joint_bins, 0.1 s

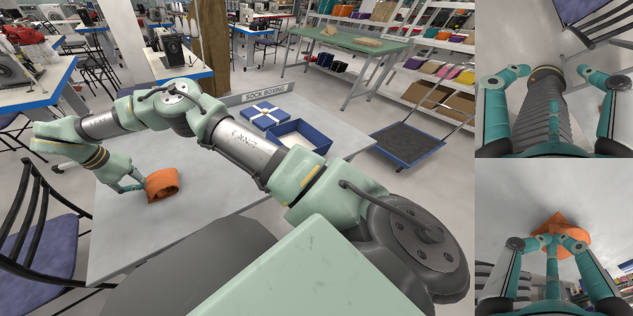R joints 99 -12 -109 61 -115 114 -74, 516 64 58, -1 -30 -96, 28 -92 28, 0, tips 0 -12 145, 5 1 148, -4 -2 146. L joints 120 75 -99 100 -132 139 -28, 402 477 208, 0 0 -100, 100 -2 0, 82, tips 0 49 146, 42 -25 146, -43 -25 146. Torso joints 272. Base. Head -33 47. Camera 92 -40 507, 57 -37 -73, -54 -84 0

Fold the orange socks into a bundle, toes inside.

128 128 128 128 128 128 128 11 128 114 134 145 138 140 112 137 139 128 128 128 128 128 128 128 149 128 128 128 128 128 128 128 128 128 128 128 128 128 128 128
